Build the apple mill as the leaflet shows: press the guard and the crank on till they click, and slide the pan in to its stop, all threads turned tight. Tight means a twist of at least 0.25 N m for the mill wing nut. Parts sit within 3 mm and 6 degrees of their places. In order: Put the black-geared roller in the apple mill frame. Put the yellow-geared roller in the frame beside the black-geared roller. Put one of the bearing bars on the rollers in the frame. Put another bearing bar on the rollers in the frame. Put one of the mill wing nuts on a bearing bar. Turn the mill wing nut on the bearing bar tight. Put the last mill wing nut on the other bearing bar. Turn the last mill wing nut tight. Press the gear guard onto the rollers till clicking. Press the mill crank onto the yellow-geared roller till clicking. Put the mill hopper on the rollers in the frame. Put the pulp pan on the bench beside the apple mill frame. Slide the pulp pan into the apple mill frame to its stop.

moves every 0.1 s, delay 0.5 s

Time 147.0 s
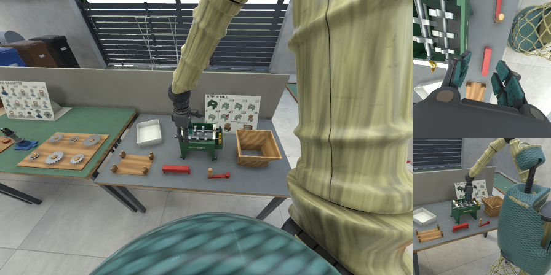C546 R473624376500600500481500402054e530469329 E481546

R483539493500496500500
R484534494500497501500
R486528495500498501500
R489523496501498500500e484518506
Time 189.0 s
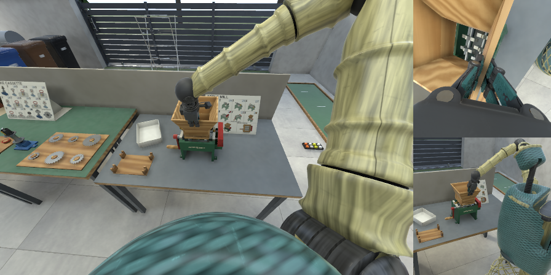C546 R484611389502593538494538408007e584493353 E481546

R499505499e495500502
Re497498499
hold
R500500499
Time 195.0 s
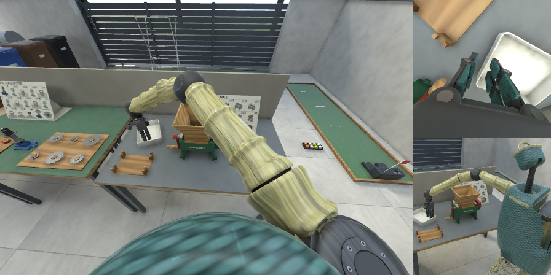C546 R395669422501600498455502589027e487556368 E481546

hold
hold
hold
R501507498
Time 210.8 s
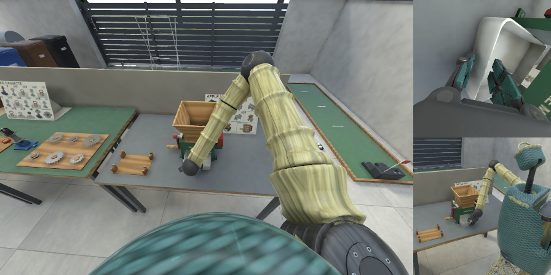C546 R484686376503582558506442581038e545546384 E481546

R501499505
hold
hold
R500496496
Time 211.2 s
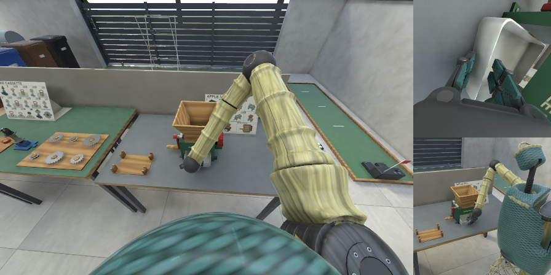C546 R484687381503581559505441581038e547545384 E481546

R499491490500500500540e500496499
R498483483500499500540e502490498
R498476478500500500540e500484496
R498473471500500500540e495482494
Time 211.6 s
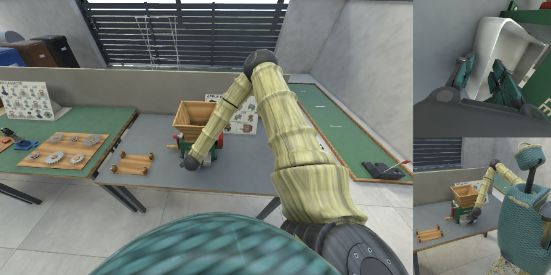C546 R484686383503581558505442581039e547545384 E481546

R498473466500500500532e491483494
R497475467e489485494
R497479472e490488495
R498485478e491492496
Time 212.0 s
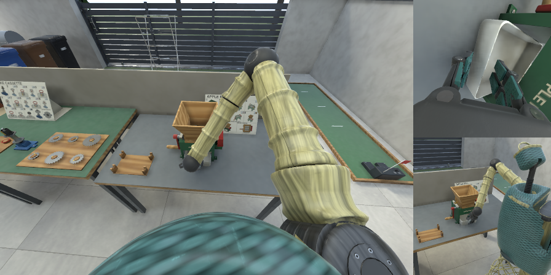C546 R484683378503581558505442581059e548542383 E481546

R499490485e492494497
R500495492e495498498
Re499500499
hold
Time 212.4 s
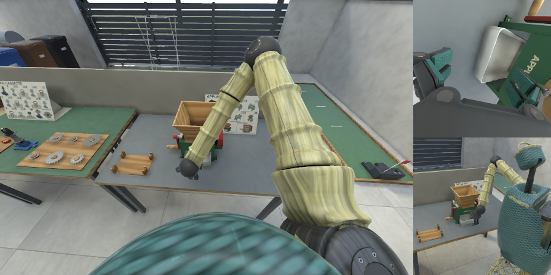C546 R483671365502581558505442581112e545535381 E481546

hold
hold
hold
hold
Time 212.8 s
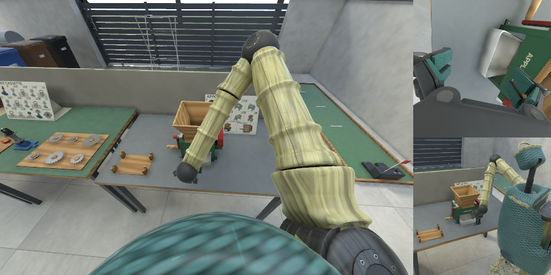C546 R483666358503581558505442581112e542532380 E481546

hold
hold
hold
hold
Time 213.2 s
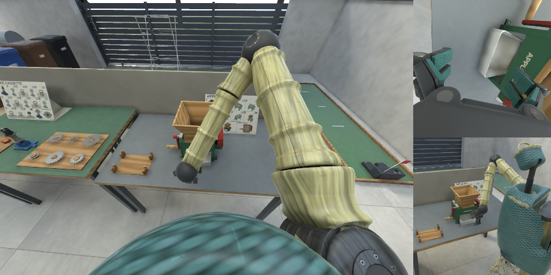C546 R483666358503582558505442581112e543531380 E481546

hold
hold
hold
hold
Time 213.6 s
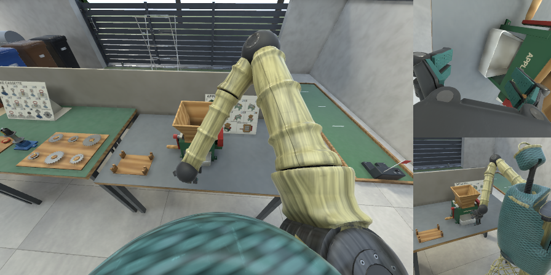C546 R483666358503582558505442581112e543531380 E481546

done
